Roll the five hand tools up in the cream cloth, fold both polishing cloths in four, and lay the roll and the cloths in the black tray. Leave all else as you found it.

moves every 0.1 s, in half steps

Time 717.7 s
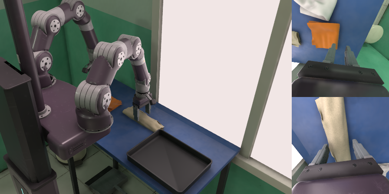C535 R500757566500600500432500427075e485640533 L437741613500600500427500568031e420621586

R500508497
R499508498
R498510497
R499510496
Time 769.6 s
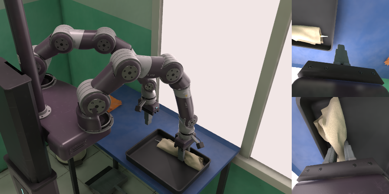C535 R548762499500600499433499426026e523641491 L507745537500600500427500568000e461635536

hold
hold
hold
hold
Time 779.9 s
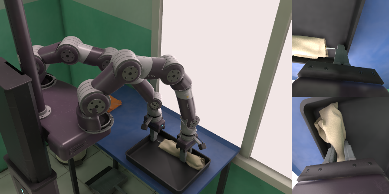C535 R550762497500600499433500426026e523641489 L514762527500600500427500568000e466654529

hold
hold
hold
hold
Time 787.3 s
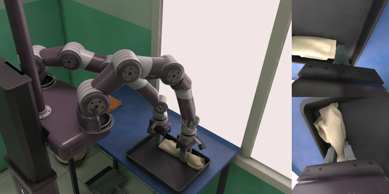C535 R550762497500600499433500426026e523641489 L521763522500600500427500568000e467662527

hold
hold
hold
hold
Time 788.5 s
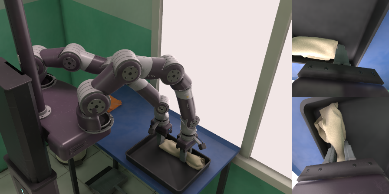C535 R550762497500600499433500426026e523641489 L522763521500600500427500568000e467664526

L502498496
hold
L499496498500500500500
hold
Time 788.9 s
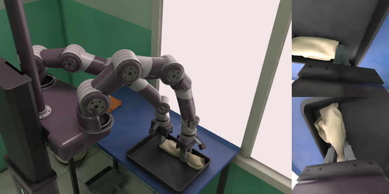C535 R550762497500600499433500426026e523641489 L523763520500600500427500568000e467665526

hold
L500498500
hold
hold
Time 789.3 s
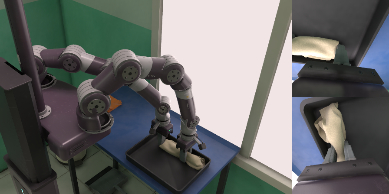C535 R550762497500600499433500426026e523641489 L523763520500600500427500568000e467665526

hold
hold
hold
hold
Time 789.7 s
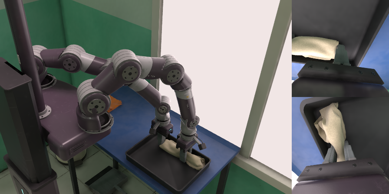C535 R550762497500600499433500426026e523641489 L523763520500600500427500568000e467665526

hold
hold
L492498503
L486496508
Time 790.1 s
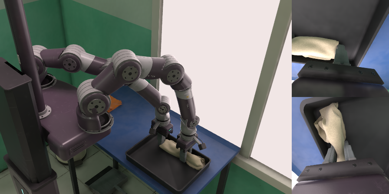C535 R550762497500600499433500426026e523641489 L523763521500600500427500568000e467664526

L478492517
L473488524
L474476523
L480464516
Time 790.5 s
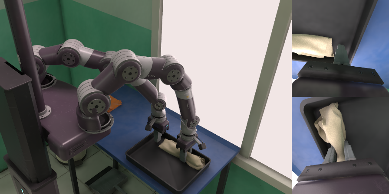C535 R550762497500600499433499426026e523641489 L518761525500600500427500568000e466656529

L483458511500500500500
L486458511
L480462516
L476468521
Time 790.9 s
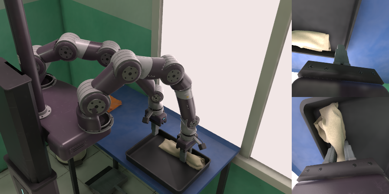C535 R550762497500600499433500426026e523641489 L516753527501600500427501568000e465646530

L470478526
L467484529
L466488531
L468488530
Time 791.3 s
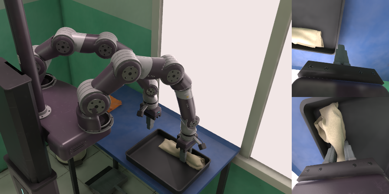C535 R550762497500600499433500426026e523641489 L509748534501600499427501568000e462639534

L468488527
L470488526
L478490520
L484494512
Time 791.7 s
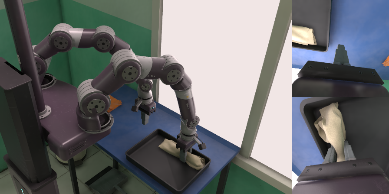C535 R550762497500600499433500426026e523641489 L503747539501600499427501568000e460634538

L491496505
hold
hold
hold
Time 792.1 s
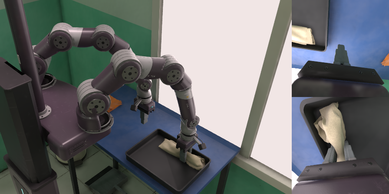C535 R550762497500600499433500426026e523641489 L502746540500600500427500568000e459633538

hold
hold
hold
hold
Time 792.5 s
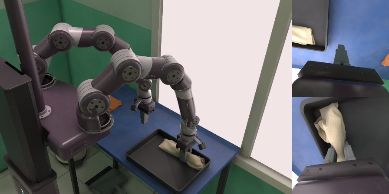C535 R550762497500600499433500426026e523641489 L502746540500600500427500568000e459633538

hold
hold
hold
hold
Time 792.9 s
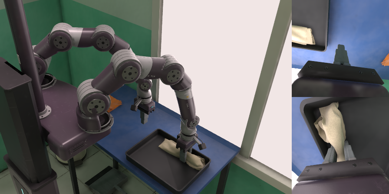C535 R550762497500600499433500426026e523641489 L502746540500600500427500568000e459633538

hold
hold
hold
hold
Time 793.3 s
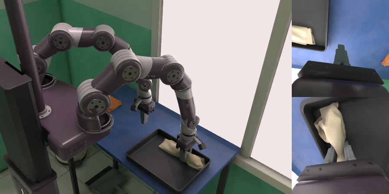C535 R550762497500600499433500426026e523641489 L502746540500600500427500568000e459633538

hold
hold
hold
hold
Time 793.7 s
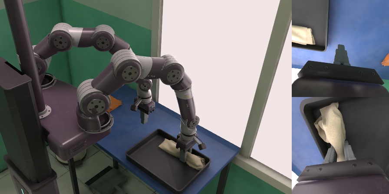C535 R550762497500600499433500426026e523641489 L502746540500600500427500568000e459633538

hold
hold
hold
hold
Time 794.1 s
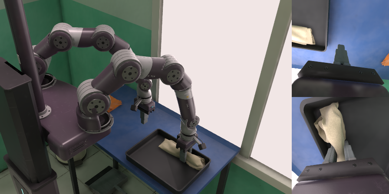C535 R550762497500600499433500426026e523641489 L502746540500600500427500568000e459633538

hold
hold
hold
hold
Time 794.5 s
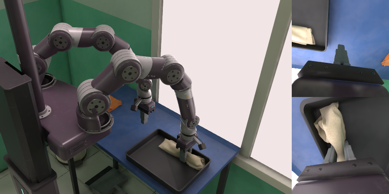C535 R550762497500600499433500426026e523641489 L502746540500600500427500568000e459633538

hold
hold
hold
hold
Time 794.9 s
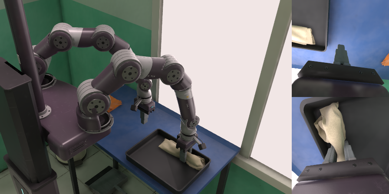C535 R550762497500600499433500426026e523641489 L502746540500600500427500568000e459633538

hold
hold
hold
hold
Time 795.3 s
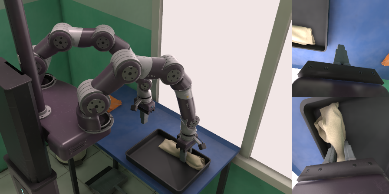C535 R550762497500600499433500426026e523641489 L502746540500600500427500568000e459633538

hold
hold
hold
hold
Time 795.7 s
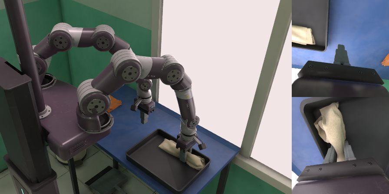C535 R550762497500600499433500426026e523641489 L502746540500600500427500568000e459633538

hold
hold
hold
hold
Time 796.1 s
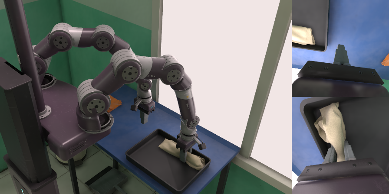C535 R550762497500600499433500426026e523641489 L502746540500600500427500568000e459633538

hold
hold
hold
hold
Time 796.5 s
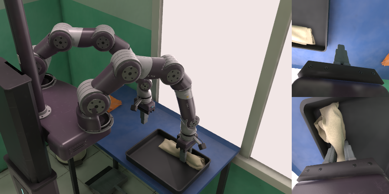C535 R550762497500600499433500426026e523641489 L502746540500600500427500568000e459633538

hold
hold
hold
hold
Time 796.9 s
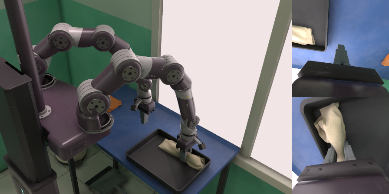C535 R550762497500600499433500426026e523641489 L502746540500600500427500568000e459633538

hold
R496498501
R492498503
R491498507
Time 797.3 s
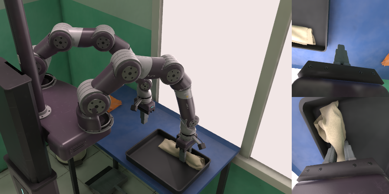C535 R549762498500600499433500426026e523641490 L502746540500600500427500568000e459633538

R489498509
R489498509
R489498509
R489498509
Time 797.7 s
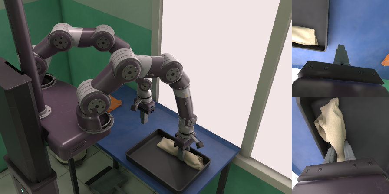C535 R548762500500600499433500426026e522641491 L502746540500600500427500568000e459633538

R488498507
R489498506
R489498506
R491498507
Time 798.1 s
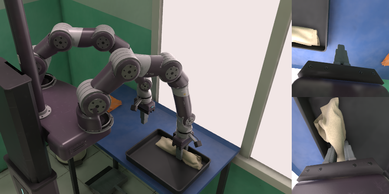C535 R546762501500600499433500426026e522640492 L502746540500600500427500568000e459633538

R492498506
hold
hold
hold
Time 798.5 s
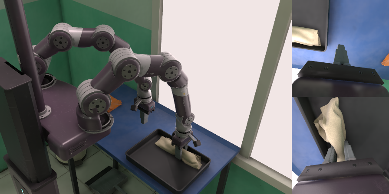C535 R545762502500600499433500426026e521640493 L502746540500600500427500568000e459633538

hold
hold
hold
hold
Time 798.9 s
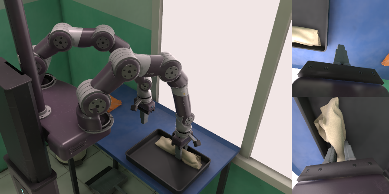C535 R545762502500600499433500426026e521640493 L502746540500600500427500568000e459633538

hold
hold
hold
hold
